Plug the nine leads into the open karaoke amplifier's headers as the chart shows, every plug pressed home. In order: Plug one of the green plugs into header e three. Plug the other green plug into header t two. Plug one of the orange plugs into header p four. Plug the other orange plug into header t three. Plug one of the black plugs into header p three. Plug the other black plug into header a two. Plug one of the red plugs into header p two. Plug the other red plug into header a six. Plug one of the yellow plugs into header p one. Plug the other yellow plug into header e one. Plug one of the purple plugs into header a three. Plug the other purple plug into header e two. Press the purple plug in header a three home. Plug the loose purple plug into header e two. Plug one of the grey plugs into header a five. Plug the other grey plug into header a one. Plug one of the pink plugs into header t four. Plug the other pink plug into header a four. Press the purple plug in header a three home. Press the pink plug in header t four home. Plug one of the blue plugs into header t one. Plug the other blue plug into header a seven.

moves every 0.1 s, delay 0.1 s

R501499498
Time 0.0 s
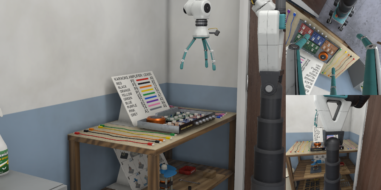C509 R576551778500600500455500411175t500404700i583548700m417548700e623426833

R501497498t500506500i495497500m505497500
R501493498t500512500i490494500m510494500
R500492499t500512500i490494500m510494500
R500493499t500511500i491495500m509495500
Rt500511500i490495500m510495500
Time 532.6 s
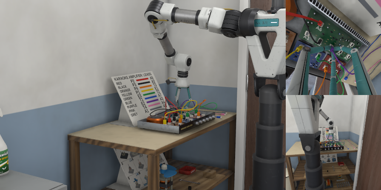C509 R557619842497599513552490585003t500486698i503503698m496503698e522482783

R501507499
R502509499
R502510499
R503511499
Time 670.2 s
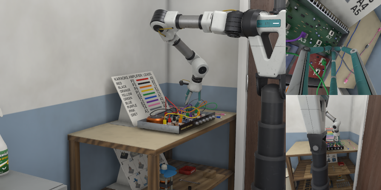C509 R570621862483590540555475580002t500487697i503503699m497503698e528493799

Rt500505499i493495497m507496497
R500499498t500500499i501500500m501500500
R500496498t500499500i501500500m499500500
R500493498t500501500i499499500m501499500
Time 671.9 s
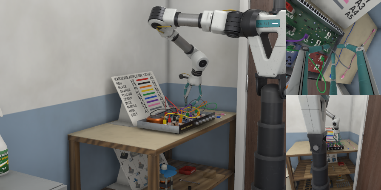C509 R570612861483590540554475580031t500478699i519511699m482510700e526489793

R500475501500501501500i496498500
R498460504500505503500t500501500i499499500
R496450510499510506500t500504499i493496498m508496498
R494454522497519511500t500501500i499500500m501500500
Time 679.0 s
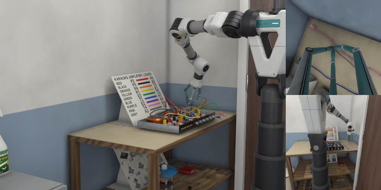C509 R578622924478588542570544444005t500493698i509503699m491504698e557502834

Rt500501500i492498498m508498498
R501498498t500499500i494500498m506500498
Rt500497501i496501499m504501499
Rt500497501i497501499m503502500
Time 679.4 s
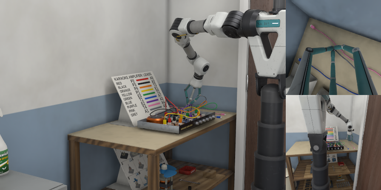C509 R578622924478588542570544444006t500493698i510504699m490504698e557502834

Ri498501499m502501500
hold
Rt500499500m501500499
Ri497499499m503499499
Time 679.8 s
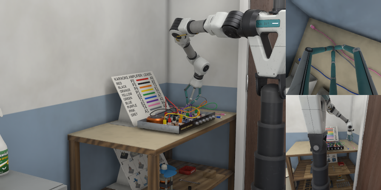C509 R578622924478588542570544444009t500490699i510505699m490505699e557502834

Rt500502499i495498498m505498498
R499493496t500498501i500501501m500501501
R498485494t500498501
R498485494i500502501
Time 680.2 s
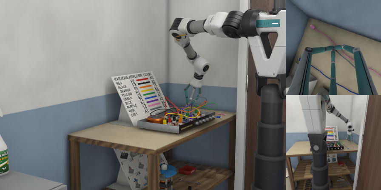C509 R578621924478588542570544444011t500489699i511505699m489506699e556501833

R498489495
Ri499500500
R500498498500499500500
R501498499
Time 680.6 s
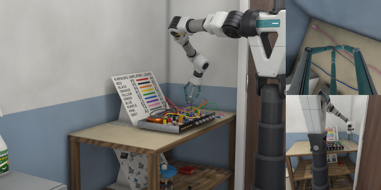C509 R578618923478588542570544444012t500488699i511507700m489506700e554499832

hold
hold
hold
Rt500501500i497498499m503498499
Rt500502499i495497498m505497498
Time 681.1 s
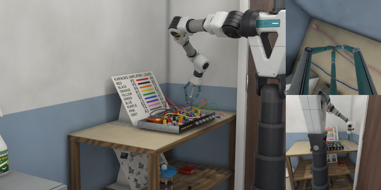C509 R578618923478588542570544444012t500488699i511506700m489506700e555499832

Rt500506498i490494496m510495496
Rt500507497i489494495m511494495
Ri489495496m511495496
Rt500503499
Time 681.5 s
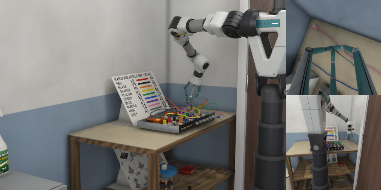C509 R578618923478588542570544445005t500493698i509503699m490503699e555499832

Ri489497496m512497496
Rt500501500i488497496m512498496
hold
hold
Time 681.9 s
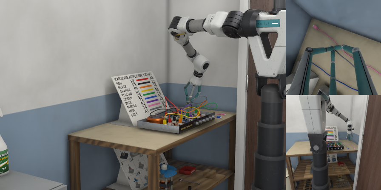C509 R578618923478588542570544445004t500494697i509503699m491503699e555499832

Ri488498496
R499495496m512498496
R495488490
R490481481i488498496m512499496
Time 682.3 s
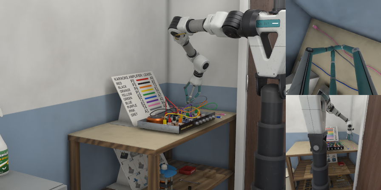C509 R578618923478588542570544444004t500494697i509503699m491503699e554499832

R482476468501499499500
R476476456501498499500i488499496
R472476445500497499500
R471477438500497499500
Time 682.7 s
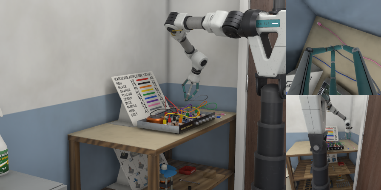C509 R573612915478588543571544446004t500494697i509503699m491504699e548492826

R472478434500496499500
R474480432500495500500t500500501
R476483432500494501500
R478490432499493504500m512499496
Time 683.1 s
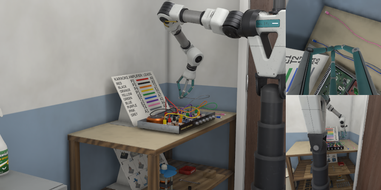C509 R563605896477587543574544449004t500494697i509504699m491504699e538480813

R481501434498492509500
R485513441497492515500i487499496
R492523458496492520500t500499500
R497528475496494520500
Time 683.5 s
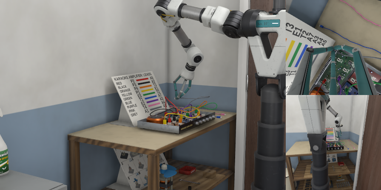C509 R555604874467586540574549454004t500494698i509504699m491504699e535474805

R501527489497496516500
R501522495498497510500
hold
R501505498500499502500
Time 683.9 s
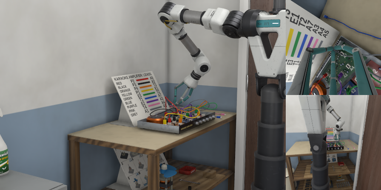C509 R552613867450579535566561456005t500494698i509504699m491504699e541483817

hold
hold
hold
hold
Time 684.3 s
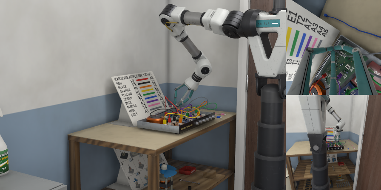C509 R552614867448578534566562457005t500494698i509504699m491504699e542485818

hold
hold
hold
R502499500
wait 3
R501501500
R501503500501501502500t500498500i489499496m510500497
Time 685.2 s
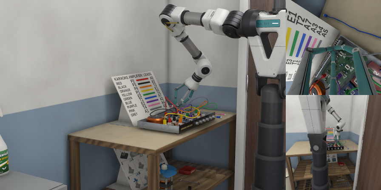C509 R553614867448578534566562457005t500494698i509504699m491504699e542485818

R501504499502501504500t500498501i491499497m509500498
R502504498503500506500t500498501i492499497m508500498
R502503498504500507500t500501500i494498498m506497498
R502504498505500507500i495498498m505498498
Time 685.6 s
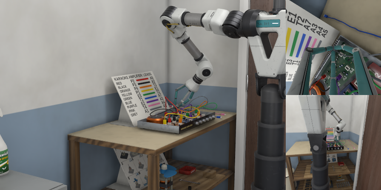C509 R553615867445576536563566458007t500491699i509504699m491505699e543487820

R502504498504500506500m505499499
R502505499503500505500i495500499
R501506499503500505500t500501499
R501506499503500505500m504501499
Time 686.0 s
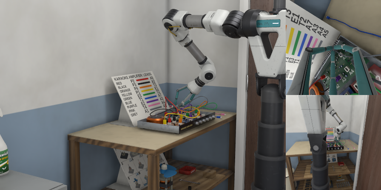C509 R553616867441570539558571461007t500490699i510503699m490503699e546491824

hold
Rt500503500i496501499
hold
hold
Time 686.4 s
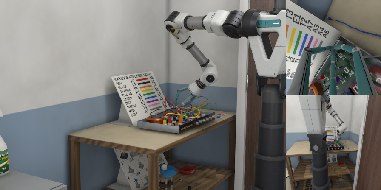C509 R553617867438567541555575463009t500488699i510502699m490503699e548494827

Rm504501499
hold
R500503499500500501500t500502500i498501500m502501500
R501505499502500503500t500500499i500500501m501500500
R501507499504500507500t500499500i501501500m499501500
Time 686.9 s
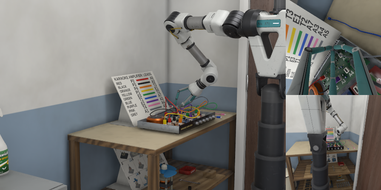C509 R553617867437566541555575463010t500487699i510502699m490503699e549494827

R502509499507500511500t500499500i501501500m498501500
R502509498508500513500t500501500m499501500
R503509498509500514500t500501500m499501500
R502508499508500512500t500497500i506504500m495504500
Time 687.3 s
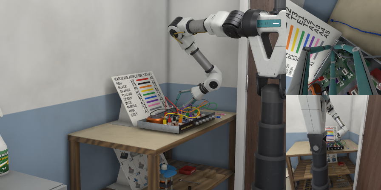C509 R553618867430555546546583470015t500483700i511503699m488504699e554501831

R501507499507500510500i506505500m495505500
R500505499504500507500t500498499i504505500
Rm499502500
R500501499501500502500t500502499
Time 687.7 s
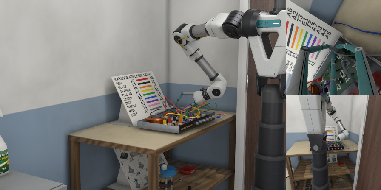C509 R553619867425544550537590476027t500477700i517509699m483509699e561510836

Rt500503500m500501500
hold
Rt500504500
Rt500505499
Ri500501500
